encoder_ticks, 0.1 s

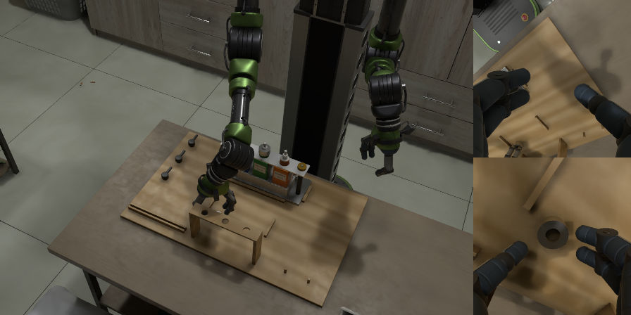R joints -23 29 46 -39 -66 -95, 614 -59 60, -3 3 -100, -67 74 4, 47, tips 0 -33 146, 12 31 147, -12 31 147. L joints 14 -9 128 -17 -92 -151, 395 320 253, -10 -10 -99, 67 73 -14, 43, tips 0 31 145, 12 -29 146, -12 -30 146. Torso joints 785. Base. Camera 1427 415 1298, -61 -31 -73, -46 89 1
1789,2374,2566,1602,1299,966,47,0,-33,146,12,31,147,-12,31,147,2205,1945,3507,1855,1005,328,43,0,31,145,12,-29,146,-12,-30,146,785,0,0,2048

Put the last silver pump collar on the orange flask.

1788,2388,2515,1591,1327,993,47,0,-32,146,12,31,147,-12,32,147,2205,1945,3507,1855,1005,328,43,0,31,145,12,-29,146,-12,-30,146,785,0,0,2048
